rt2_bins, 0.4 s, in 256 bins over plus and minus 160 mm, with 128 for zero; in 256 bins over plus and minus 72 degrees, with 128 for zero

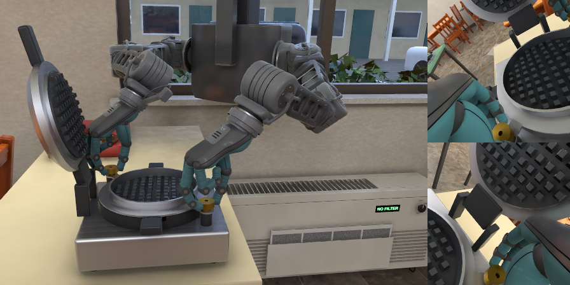R 696 16 966, 0 0 -100, 84 -54 0, 21, tips 14 28 124, 24 64 125, 6 64 125, -10 41 57. L 740 273 968, 0 0 -100, -77 63 0, 21, tips 17 -29 125, 24 -65 125, 6 -65 125, -10 -41 57. Base. Camera 1284 560 1261, -85 -43 -29, -46 89 2

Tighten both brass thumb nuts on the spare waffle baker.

0 128 128 128 129 128 102 238 128 128 128 128 128 128 128 128 128 128 129 127 128 127 128 127 128 101 239 128 128 128 128 128 128 128 128 128 128 127 127 128 128 128
